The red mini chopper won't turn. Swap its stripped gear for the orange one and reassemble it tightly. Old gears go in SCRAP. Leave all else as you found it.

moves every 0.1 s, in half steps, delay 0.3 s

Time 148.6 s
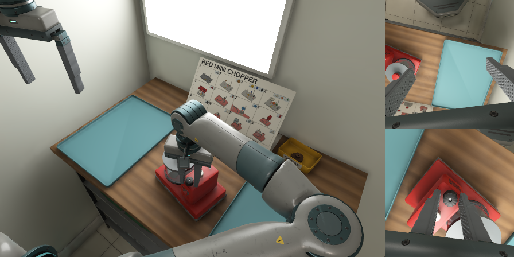C545 R498665359500600500402500518033e553602294 L417587376500600500404500527128e337547380

hold
R498498499500498500481
hold
hold
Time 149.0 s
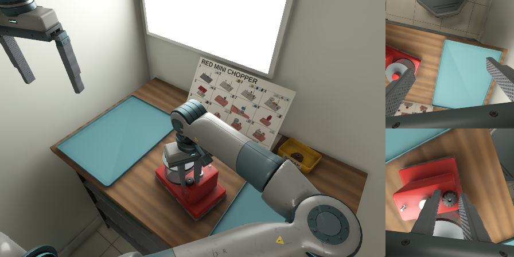C545 R498665359500600500406500465033e553603294 L417587376500600500404500527128e337547380

hold
R498498499501526498500
R498498499501570498500
R498498499501610498500
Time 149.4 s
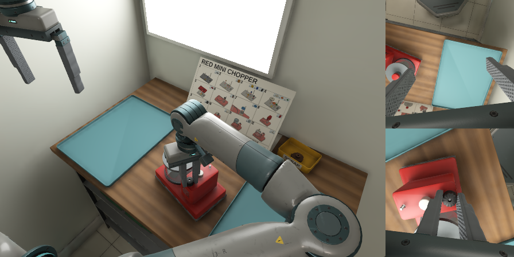C545 R498665359500600500407500464025e553603294 L417587376500600500404500527128e337547380

R498498499501634498500e498488499
R498498499501642498500
R498498499501644498500
R498498499501644498500e497488501
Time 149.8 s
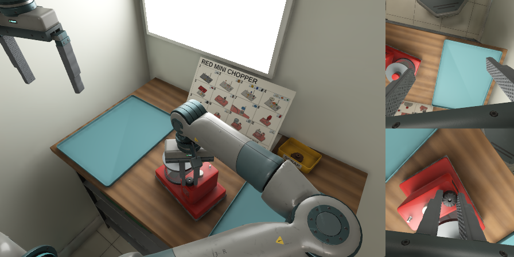C545 R498665359500600500400500495025e553603294 L417587376500600500404500527128e337547380

R498498499500646500500
R498498499498646499500
R498498499498646499500e497486503
R499498497498646499500
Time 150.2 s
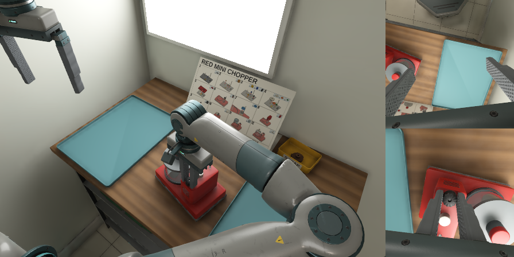C545 R498665359500600500436500576025e552601294 L417587376500600500404500527128e337547380

R499498497498646499500
R499498497498644499500e495484502
R499498497498644499500
R499498497498646499500
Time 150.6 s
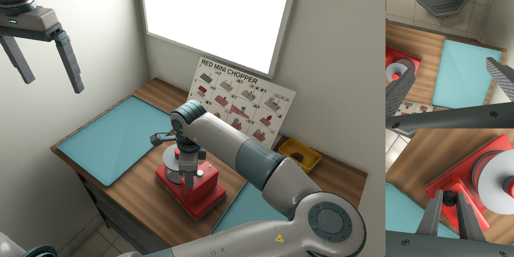C545 R498665359499600500504500600025e552599293 L417587376500600500404500527128e337547380

R499498497498646499500e497488503
R499498497498646499500
R499498497498644499500e497486503
R499498497498646499500
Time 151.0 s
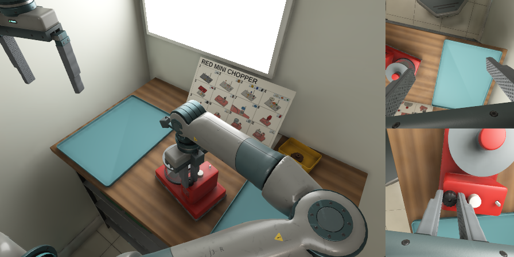C545 R498666359500600501576500564025e552597293 L417587376500600500404500527128e337547380

R497498497500646500500e495484502
R497498497500646500500
R497498497500644500500e496484498
R497498497500644500500
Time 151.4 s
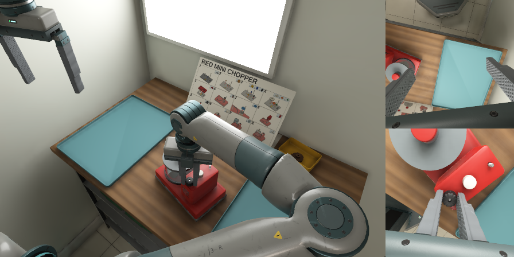C545 R498666359500600500597500476025e551595293 L417587376500600500404500527128e337547380

R497498497500646500500e495484502
R497498497500646500500
R497498497500646500500e493482501
R496498498500620500500
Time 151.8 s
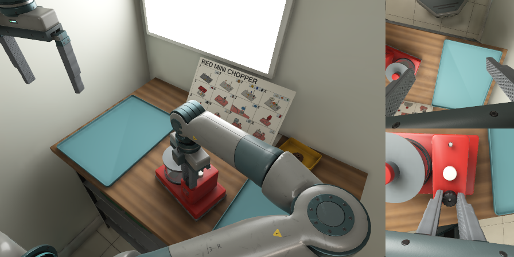C545 R498666359500600500547500412025e551592292 L417587376500600500404500527128e337547380

R496498498500576500500
hold
hold
hold
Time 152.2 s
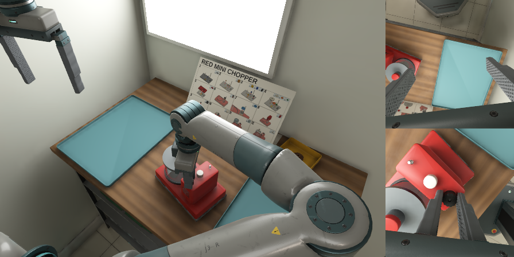C545 R498666359500600500472500404025e550590292 L417587376500600500404500527128e337547380

hold
R496498498500500500510
R496498498500500500508
hold
hold
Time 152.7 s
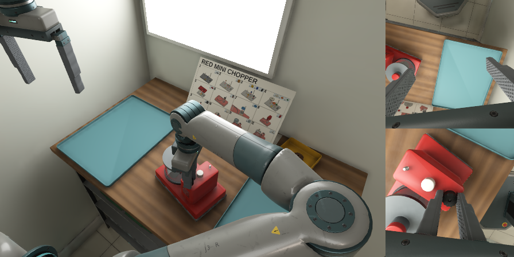C545 R498666359500600500464500407025e550589292 L417587376500600500404500527128e337547380

R498498499500492500500
R499498497500454500500
R499498497500408500500e503510503
R498498499500374500500
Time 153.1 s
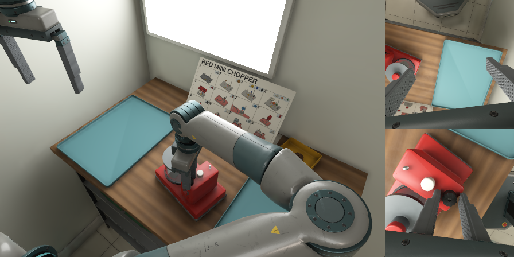C545 R498666359500600500464500407033e550589292 L417587376500600500404500527128e337547380

R498498499500360500500
R498498499500356500500e502512505
R496498498500356500500
R496498498500356500500
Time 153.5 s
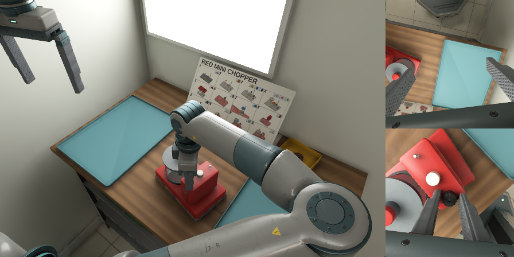C545 R498666359500600500504500400033e550591292 L417587376500600500404500527128e337547380

R496498498500356500500e505516502
R498498499500354500500
R499498497500354500500e504512502
R498498499500354500500
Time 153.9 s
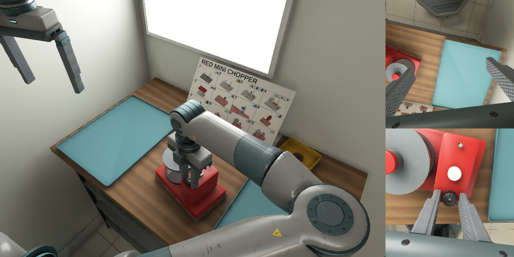C545 R498666359500600500569500428033e551593293 L417587376500600500404500527128e337547380

R496498498499356502500
R496498498499356502500e503512503
R498498499500356500500
R498498499502354501500
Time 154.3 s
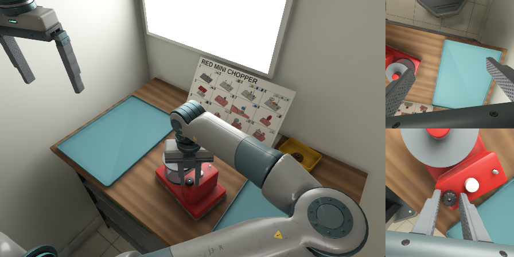C545 R498666359500600500599500514033e551595293 L417587376500600500404500527128e337547380

R496498498500354500500e503510503
R496498498500354500500
R498498499500354500500
R498498499500356500500e503512503
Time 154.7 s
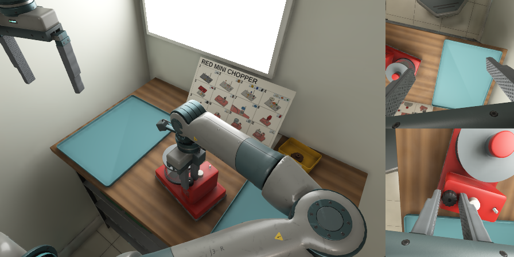C545 R498666359500600500556500583033e552598293 L417587376500600500404500527128e337547380

R499498497500356500500
R497498497500356500500e501506503
R497498497500362500500
R496496498500400500500
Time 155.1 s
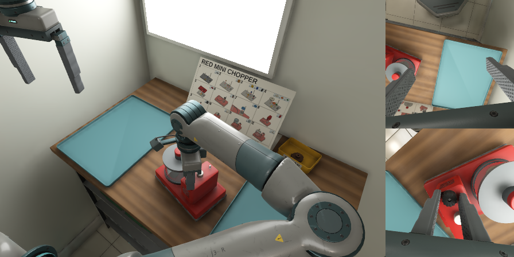C545 R498666359500600500476500597033e552600294 L417587376500600500404500527128e337547380

hold
R498498499500480500500
R498498499500496500482
hold
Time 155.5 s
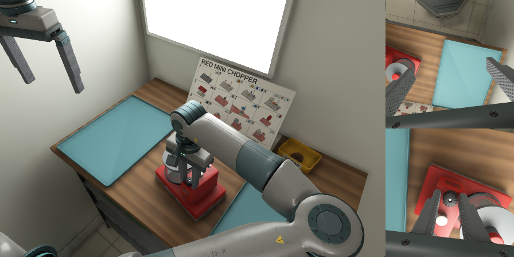C545 R498666359500600500415500553033e553601294 L417587376500600500404500527128e337547380

hold
hold
R498498499500506500500
R498498499500542500500
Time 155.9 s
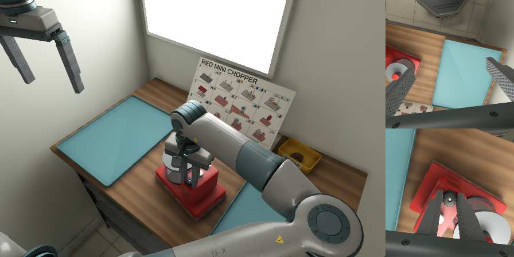C545 R498666359500600500411500546024e553601294 L417587376500600500404500527128e337547380

R498498499500582500500e497490501
R498498499500614500500
R498498499500626500500
R498498499500630500500e497492501
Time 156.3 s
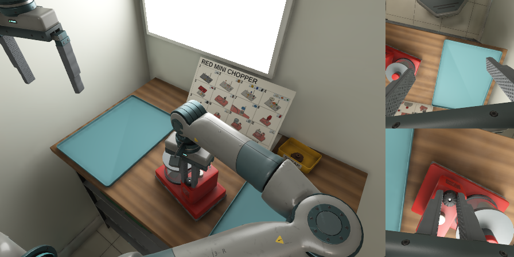C545 R498666359500600500417500556024e553602294 L417587376500600500404500527128e337547380

R498498499498630499500
R499498497498632499500e498488499
R499498497498632499500
R499498497498632499500
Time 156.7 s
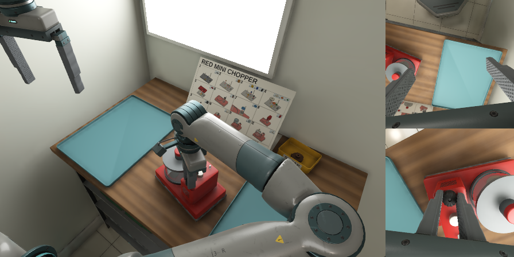C545 R498666359499600500465500594024e552600293 L417587376500600500404500527128e337547380

R498498499498630499500e497486503
R498498499498630499500
R498498499498632499500
R498498499498632499500e497488503
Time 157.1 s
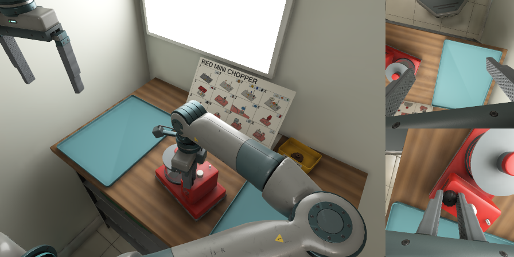C545 R498666359499600500539500592024e552599293 L417587376500600500404500527128e337547380

R498498499498632499500
R498498499500632500500e496486500
R498498499500632500500
R498498499500630500500
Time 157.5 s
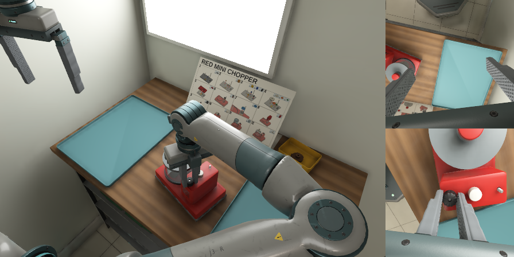C545 R498666359500600500595500531024e552597293 L417587376500600500404500527128e337547380

R498498499500630500500e495486502
R498498499498630499500
R498498499498630499500
R498498499498622499500e497488503
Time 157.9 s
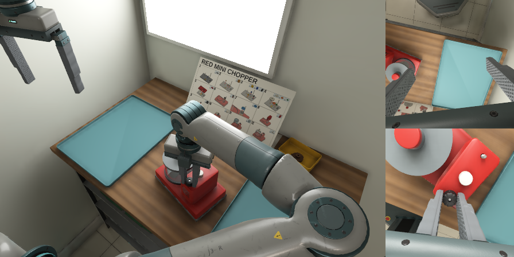C545 R498666359500600500594500466024e551595293 L417587376500600500404500527128e337547380

R498498499501612498500
R499498497501596498500
R497498497501582498500e496488500
R496498498500564500500
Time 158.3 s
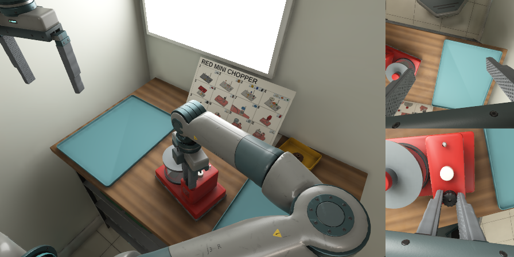C545 R498666359499600500547500412024e551593292 L417587376500600500404500527128e337547380

R496498498500548500500
R496498498500530500500
hold
R498498499500508500500
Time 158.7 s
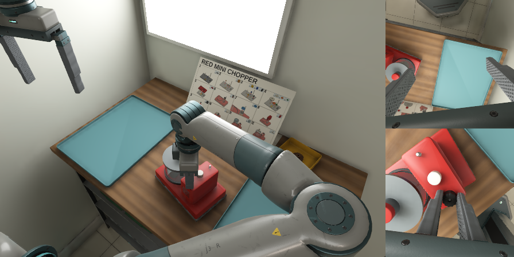C545 R498666359500600500496500400024e550591292 L417587376500600500404500527128e337547380

R498498499500498500500
hold
hold
hold
hold
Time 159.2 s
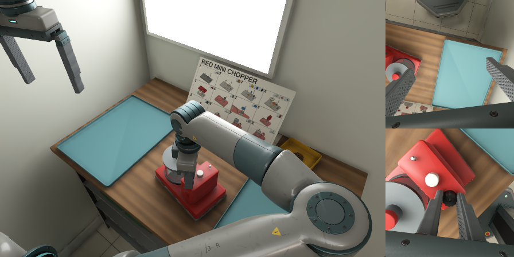C545 R498666359500600500487500401024e550590292 L417587376500600500404500527128e337547380

R498498499500498500512
hold
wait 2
R497486497
R497460497
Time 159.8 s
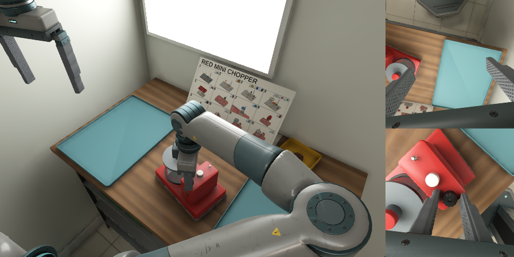C545 R498666359500600500488500401036e550591292 L417587376500600500404500527128e337547380

R504438502501490498500
R525430509501470498500
R546442519500444500500
R569468526500418500500e514540493
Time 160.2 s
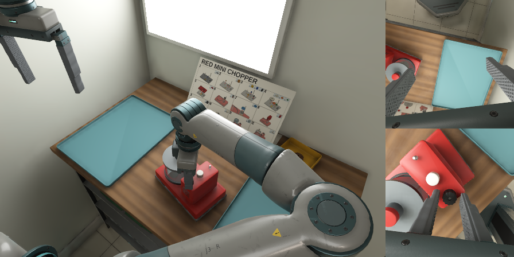C545 R498664359500600500489500401036e550590292 L417587376500600500404500527128e337547380

R585494531500402500500
R593516533501394498500
R595526533501392498500
R595534533501390498500
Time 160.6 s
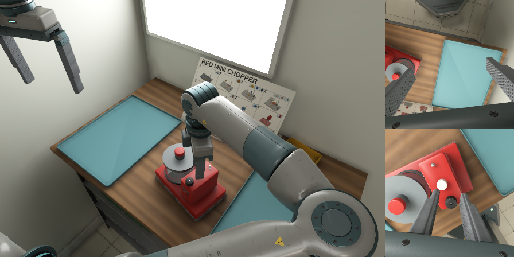C545 R506654362500600501522501403036e550590290 L417587375500600500404500527128e337547380

R596538536501388498500
R597542537501386498500e505528509
R597544537501386498500e503522508
R599546538502386496500e502528514
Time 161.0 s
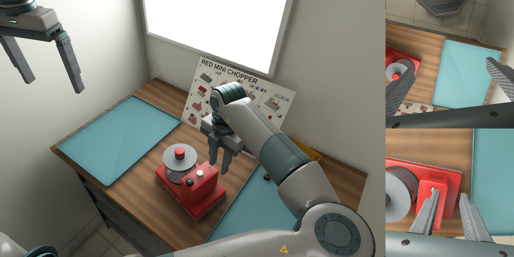C545 R522659368499600500575501434036e553599289 L417587376500600500404500527128e337547380

R597544537503386497500e502530521
R596544536503388499500e500528524
R594542535501390498500e497522531
R594546535501390498500e494520537
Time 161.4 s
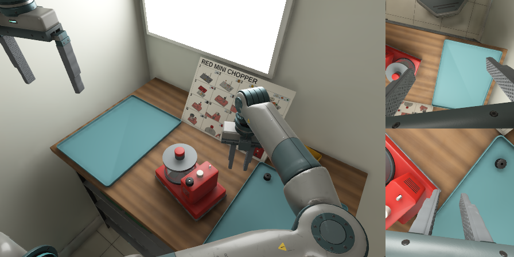C545 R539667374499600500600501493036e554603290 L417587376500600500404500527128e337547380

R594548535502390496500e494522539
R589556535503396499500e492524542
R582564532503404499500e491528544
R562564523501426498500
